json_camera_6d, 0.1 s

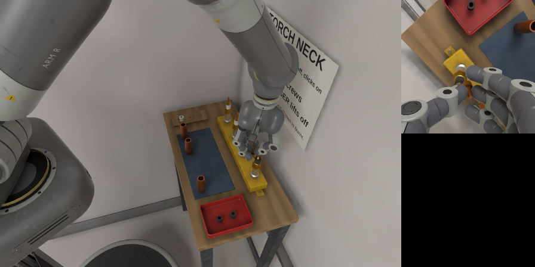R 157 43 746, 1 68 73, -90 -31 31, 3, tips 0 -13 175, 30 5 176, 0 14 179, -30 6 176. Base. Camera 1611, -3 -69 -73
{"arm": {"position": [0.157, 0.043, 0.746], "rotation": [-0.436, 0.663, -0.608, -0.900, -0.310, 0.307], "gripper": 0.003, "thumb": [0.000, -0.013, 0.175], "index": [0.030, 0.005, 0.176], "middle": [0.000, 0.014, 0.179], "ring": [-0.030, 0.006, 0.176]}, "base": [0.000, 0.000, 0.000]}

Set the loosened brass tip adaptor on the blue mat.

{"arm": {"position": [0.127, 0.059, 0.759], "rotation": [-0.680, 0.544, -0.491, -0.733, -0.513, 0.447], "gripper": 0.000, "thumb": [0.000, -0.008, 0.173], "index": [0.030, 0.005, 0.176], "middle": [0.000, 0.005, 0.176], "ring": [-0.030, 0.006, 0.176]}, "base": [0.000, 0.000, 0.000]}
